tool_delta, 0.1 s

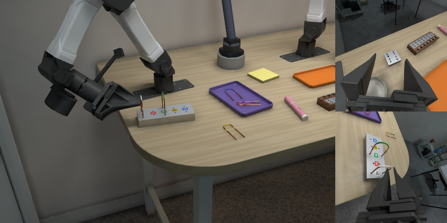R -101 494 886, 84 45 -31, 11 -70 -71, 13. L 656 489 1063, -15 48 -86, -94 20 27, 75. Camera 571, -2 51 86, 100 4 0

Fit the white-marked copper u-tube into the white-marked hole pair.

R500500500500500499500 L500500500500500500500
